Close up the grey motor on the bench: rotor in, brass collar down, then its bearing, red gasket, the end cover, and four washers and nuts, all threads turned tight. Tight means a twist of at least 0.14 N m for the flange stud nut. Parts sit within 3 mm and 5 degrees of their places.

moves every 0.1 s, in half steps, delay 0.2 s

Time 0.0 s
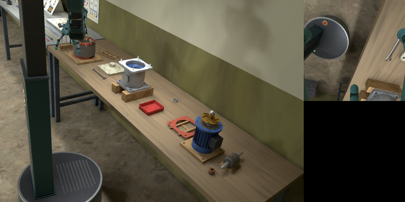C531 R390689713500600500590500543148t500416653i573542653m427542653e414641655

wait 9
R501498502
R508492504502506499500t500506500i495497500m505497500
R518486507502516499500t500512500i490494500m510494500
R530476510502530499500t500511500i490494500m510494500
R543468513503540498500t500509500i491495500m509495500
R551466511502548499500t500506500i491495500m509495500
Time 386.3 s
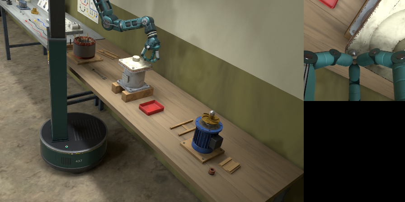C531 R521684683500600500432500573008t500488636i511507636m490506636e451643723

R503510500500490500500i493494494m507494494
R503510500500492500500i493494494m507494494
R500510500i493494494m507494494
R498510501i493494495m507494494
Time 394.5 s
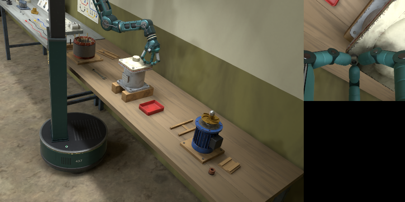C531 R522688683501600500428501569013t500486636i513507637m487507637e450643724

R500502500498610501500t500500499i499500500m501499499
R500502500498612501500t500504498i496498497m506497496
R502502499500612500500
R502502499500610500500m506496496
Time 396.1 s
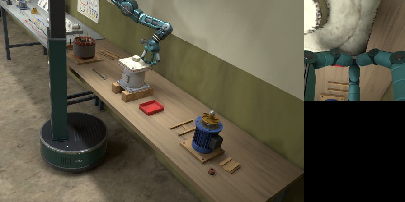C531 R522688683500600500595500532008t500488636i510506636m489506637e479614714

R498502501500396500500t500497500i502501500m497502500
R498500501499390498500t500497500i503502500m496502500
R498500501499388498500
R500500500499388498500
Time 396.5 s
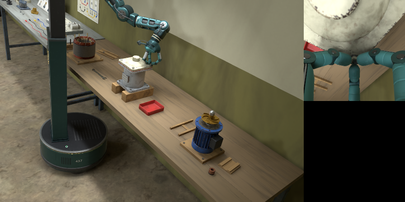C531 R522688683500600501567499574012t500485636i512507636m488507637e472626719

R500500500499388498500
R499500498497390500500t500500501
R497500500498390501500
R497500500500392500500
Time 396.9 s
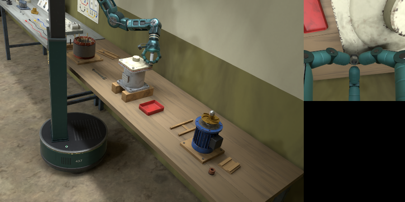C531 R522688683500600501490499600018t500483636i515508636m485509637e459638724

R500500497499426498500
R500500497499470498500
hold
hold
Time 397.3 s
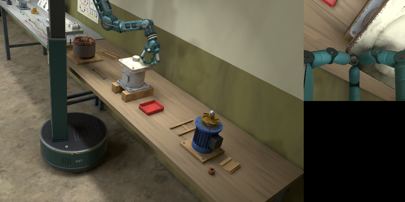C531 R522688683500600500427500568018t500483637i515508637m485509637e451643723

hold
hold
R498500501500504500500t500505500i496498500m504497500
R498500501500512500500
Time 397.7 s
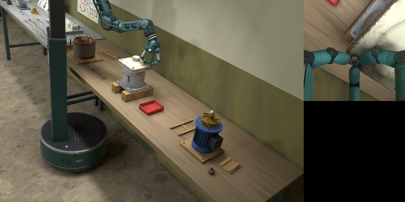C531 R522688683500600500425500566018t500483637i515508637m485509637e450643723

R500502503501548502500t500505500i496497500m505497500
R501502502501588502500t500500499i495497500m505497500
R498502501500608500500m503499499
R498502501500612500500t500504497i495497496m505497496
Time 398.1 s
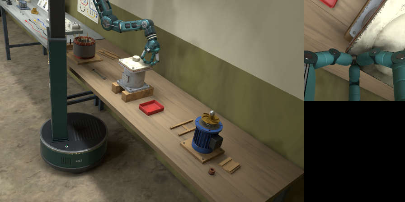C531 R522688683500600500437500577010t500487637i511507637m488507637e452643724

R500502500500612500500i496498496
R502502499500610503500
R502502499500610503500
R500502500500610500500m506496495
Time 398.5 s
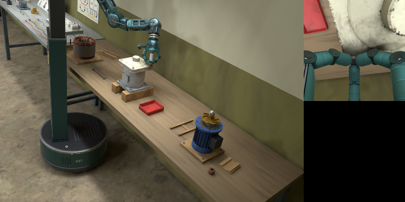C531 R522688683501600501513499599008t500487636i510506636m489506637e462636723

R500502500500608500500i495497497
R502502499501602502500t500504498i495497496m507495494
R499502498501566502500
R499502498500526500500
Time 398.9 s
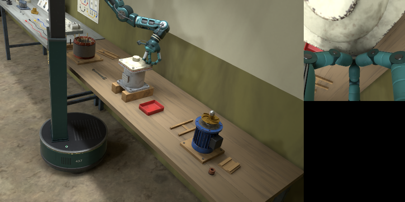C531 R522688683501600500582500558008t500487636i510506636m489506637e475622717

Rt500505498i493496495m508495494
Rt500506497i492495494m509494493
Rt500505497i494496495m507495494
R497502500500498500500t500502499i497498498m503498498
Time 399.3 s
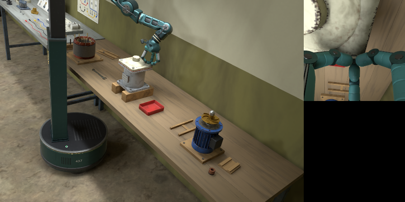C531 R522688683500600500595500531008t500487636i510506636m489506637e480613713

R497502500500490500500t500499500i501500500m499500500
R498502501500454500500t500498500i501501500
R500502500500414500500t500497500i502501500m498501500
R498502501500392500500t500497500i503501500m497502500
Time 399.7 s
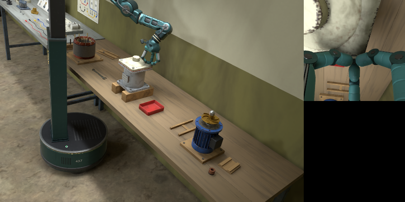C531 R522688683500600500594500534008t500488636i510506636m489506637e479615714

R498500501499388498500t500497500i503502500m497502500
R498500501499388498500i503502500
R500500500499388498500
R499500498497388500500
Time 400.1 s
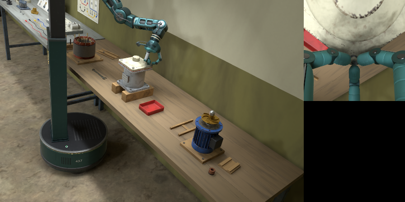C531 R522688683500600501549499587014t500484636i513507636m487508636e468630721

R497500500497390500500
R497500500500390500500
R499500498500394500500
R500500497499432498500
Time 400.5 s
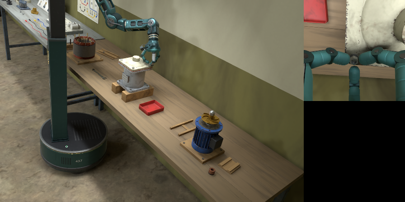C531 R522688683500600500468500595018t500483636i515509636m485508637e456640724

R500500497499474498500
R500500500
hold
hold
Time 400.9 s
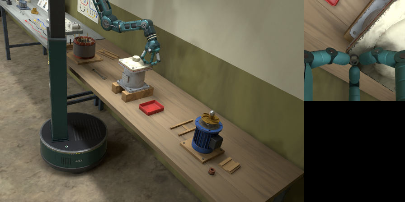C531 R522688683500600500425501566018t500483636i515509636m485508637e450643723

hold
hold
R498500501
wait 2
R500500500500502500500t500502501i498499501m502499500
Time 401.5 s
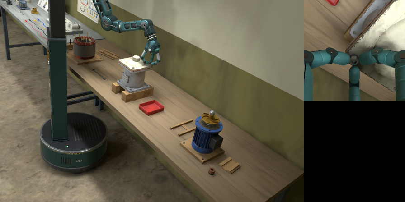C531 R522688683500600500425500566018t500483636i515509636m485508637e450643723

R500502500500512500500t500505501i496498501m504497500
R500502500501550502500i496498500
R500500500501588502500t500505500i495497500m505497500
R500500500500606500500t500499499i495497499m505497499
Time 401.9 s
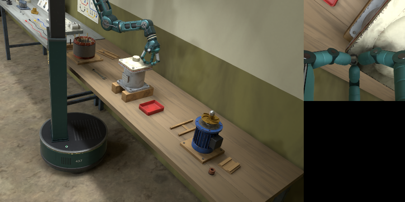C531 R522688683500600500431500573013t500486637i513507637m488507637e450643724

R498502501500610500500t500501499i499500499m501499499
R498502501500612500500t500504497i495497496m505497496
R500502500500612500500i496498496
R500502500501610502500
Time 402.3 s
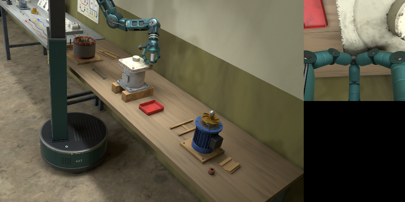C531 R522688683501600501492499600009t500486637i510506637m489506638e459638724

R500502500501610502500m506496496
R500502500501608502500t500505497i496497497m507496495
R500502500500602500500i495497497m507495494
R497500500498566501500
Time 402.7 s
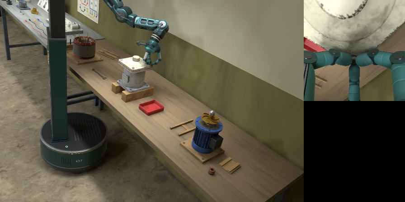C531 R522688683501600500575499566009t500487636i510506636m489506637e472626719

R497500500500524503500t500506497i493496496m509494493
R497502500501504502500
Rt500506496i492495494m510494492
Rt500505497i493496495m508495493
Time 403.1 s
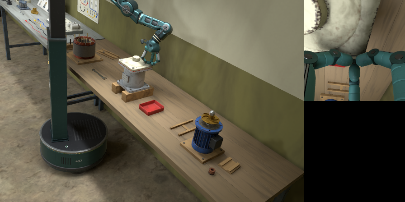C531 R522688683500600500595500531008t500488636i510506636m489506637e480614714

R498502501500498500500t500502499i497498498m503498498
R498502501500490500500t500499500i501500500m499500500
R498502501500456500500t500498500i501501500
R500502500500418500500t500497500i502501500m498501500
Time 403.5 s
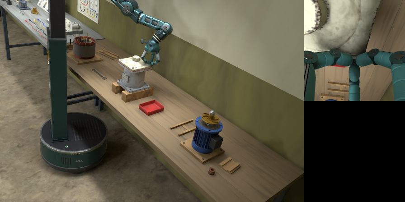C531 R522688683500600500595500532008t500488636i510506636m489506637e480613714

R501502502499396498500t500497500i503502500m497502500
R498500501499388498500t500496500i504502500m496502500
R498500501499386498500
R500500500499388498500
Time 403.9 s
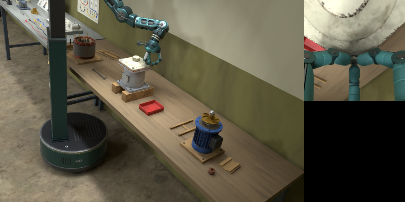C531 R522688683500600501568499574012t500485636i512507636m487507637e472626719

R499500498498390501500
R499500498498390501500
R497500500499390498500t500501500
R497500500499394498500m501500499
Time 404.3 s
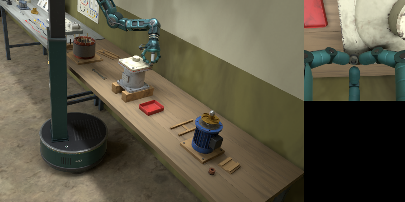C531 R522688683499600501480499598019t500482636i515509636m484509637e459638724

R499498498499428498500
R500498497499470498500m501500500
hold
hold
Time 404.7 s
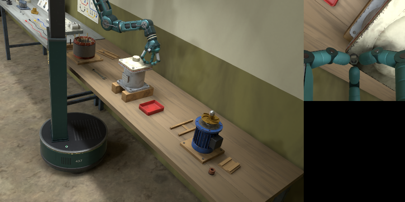C531 R522688683501600500426501567018t500483636i515509636m485509636e450643724

R500502503501502502500t500501500i499499500m501499500
R498502501501512502500t500505500i496498500m504497500
R498502501500550500500
R500500500500588500500t500504500i496498500m505497500
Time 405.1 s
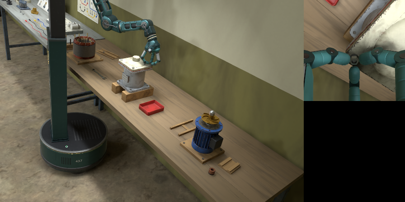C531 R522688683500600500426500568017t500484636i515508636m486508637e450643723

R500500500501606502500t500499500i496498500m505497500
R498502501501612502500i496498500m502499500
R498502501500612500500t500504498i496498497m505497496
R500502500498612501500
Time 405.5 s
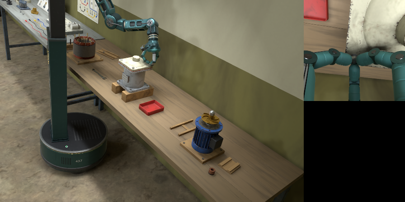C531 R522688683500600501472499596009t500486637i511506637m489506637e456640724

R500504500500610503500
R500502500500610500500t500504498
R500502500500608500500m506496495
R500502500500602500500t500504497i496497497m507495494
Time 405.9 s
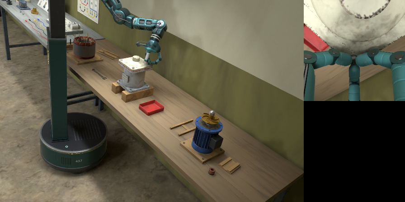C531 R522688683500600500561500580009t500487636i510506636m489506637e469629721

R500502500501566502500
R498502501501524502500t500505497i494497496m509494493
hold
R498502501t500506497i493496495m510494492
